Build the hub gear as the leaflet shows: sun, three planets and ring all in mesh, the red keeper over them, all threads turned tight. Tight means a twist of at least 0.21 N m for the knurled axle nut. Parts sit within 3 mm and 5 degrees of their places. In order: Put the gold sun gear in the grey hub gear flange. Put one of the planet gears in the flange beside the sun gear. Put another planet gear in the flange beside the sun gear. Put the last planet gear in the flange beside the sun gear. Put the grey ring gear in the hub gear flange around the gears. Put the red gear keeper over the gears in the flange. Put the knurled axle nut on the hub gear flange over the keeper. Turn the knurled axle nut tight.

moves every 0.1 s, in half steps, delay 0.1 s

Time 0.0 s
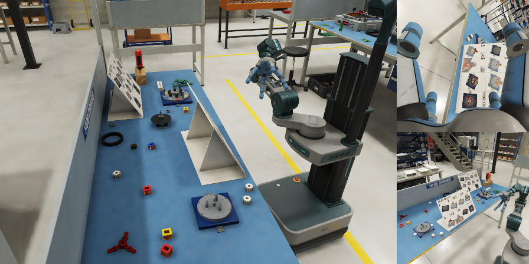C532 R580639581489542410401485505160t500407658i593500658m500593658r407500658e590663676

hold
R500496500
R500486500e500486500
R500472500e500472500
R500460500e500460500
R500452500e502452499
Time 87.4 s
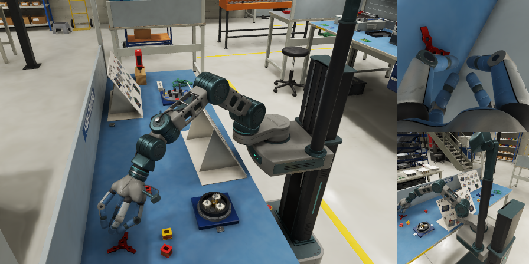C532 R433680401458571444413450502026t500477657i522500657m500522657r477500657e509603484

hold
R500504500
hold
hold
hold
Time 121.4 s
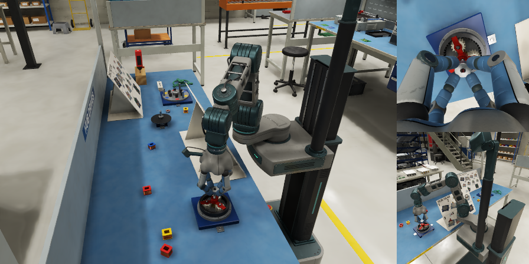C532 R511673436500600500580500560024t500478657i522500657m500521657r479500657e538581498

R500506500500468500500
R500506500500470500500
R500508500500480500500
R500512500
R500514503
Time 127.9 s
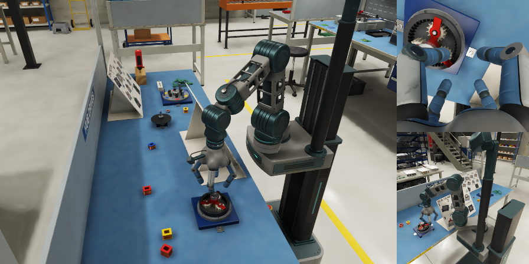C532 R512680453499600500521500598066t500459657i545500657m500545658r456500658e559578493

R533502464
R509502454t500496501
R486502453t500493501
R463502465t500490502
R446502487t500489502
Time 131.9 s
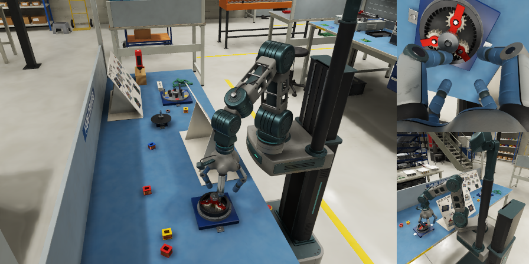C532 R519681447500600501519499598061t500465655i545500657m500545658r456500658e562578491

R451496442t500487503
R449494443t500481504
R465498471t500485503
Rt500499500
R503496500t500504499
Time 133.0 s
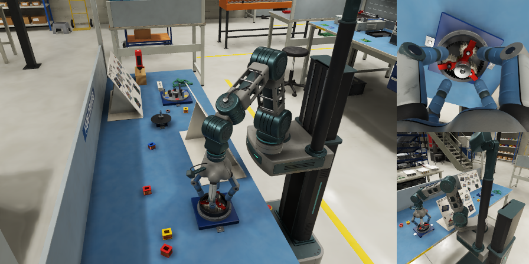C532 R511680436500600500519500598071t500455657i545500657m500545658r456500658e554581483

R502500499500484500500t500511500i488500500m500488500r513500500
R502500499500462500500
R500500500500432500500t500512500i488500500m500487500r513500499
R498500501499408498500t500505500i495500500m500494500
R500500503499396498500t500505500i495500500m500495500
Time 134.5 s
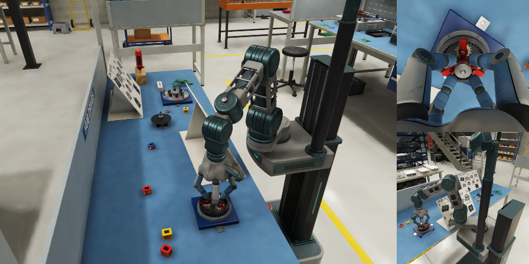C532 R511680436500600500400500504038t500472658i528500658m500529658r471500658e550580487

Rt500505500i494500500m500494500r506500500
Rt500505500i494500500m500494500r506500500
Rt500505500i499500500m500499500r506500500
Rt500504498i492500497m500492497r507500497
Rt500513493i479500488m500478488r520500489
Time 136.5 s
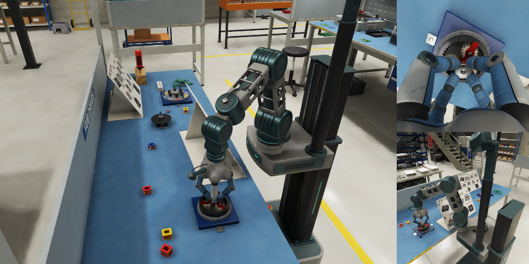C532 R511680436500600500511500599023t500480656i521500657m500522658r479500657e555581483

R501500502500540500500
R501500502500526500500
R502500503t500519490i466501478r533501478
hold
hold
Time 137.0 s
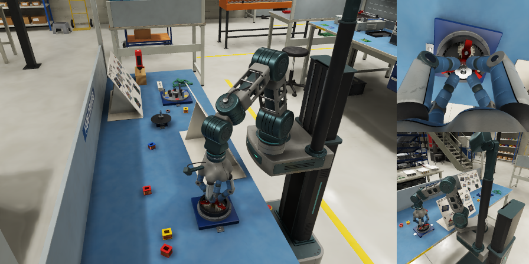C532 R511680436500600500538500593023t500480656i521500657m500522658r479500657e555581482

Rt500510495i481501490m500480490r518501490
Rt500501500i500500499m500501500r501500500
Rt500498500i502500500m500502500r498500500
Rt500496500i504500500m500504500r496500500
Rt500491500i509500500m500509500r491500500
Rt500490501i509500500r491500500
Rt500493501i506500500m500505500r494500500
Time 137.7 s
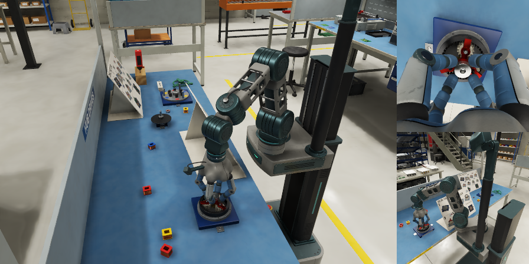C532 R511680436500600500539500592038t500472656i529500658m500529658r472500657e556581483

Rt500498501i502500500
hold
hold
R500466500t500488500i512500500m500512500r488500500
R500434500497500502500t500482500i517500500m500517500r482500500
R501424502487500509500r485500500
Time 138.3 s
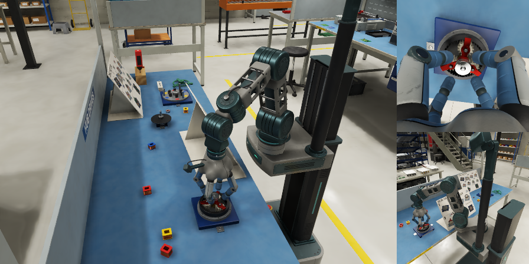C532 R511675436500600500538501592058t500461658i538500658m500538658r462500658e556581483

R502432503477500516500
R502442503472500520500
R502452503471500521500
R502460503469500522500
R502460503469500522500
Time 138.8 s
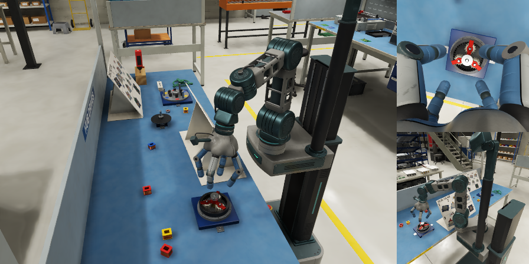C532 R511660436484596477536527589080t500450658i549500658m500549658r451500658e570577497

R501458504471500521500
R501456504472500520500
R500452503477500516500
R501452502484500512500
R501470502492500506500
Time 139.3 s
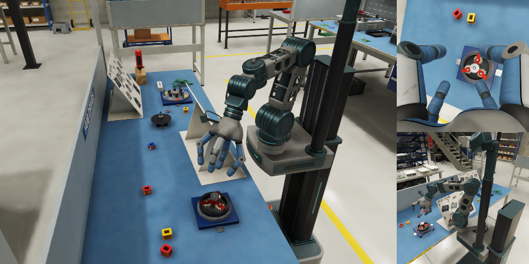C532 R511647436468583455529554579080t500450658i549500658m500549658r451500658e585580510

R500490500
hold
hold
hold
hold
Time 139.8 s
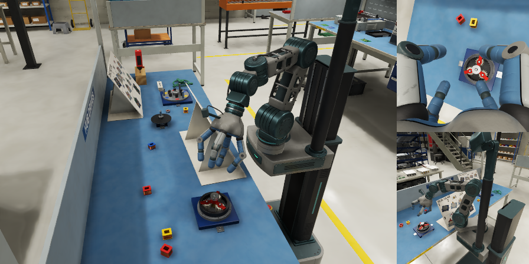C532 R511645436466582453528556578080t500450658i549500658m500549658r451500658e588580512

hold
R498500501
hold
hold
hold
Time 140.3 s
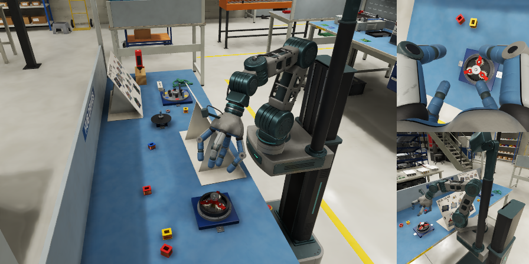C532 R511645436466582454528556578080t500450658i549500658m500549658r451500658e588580512

done
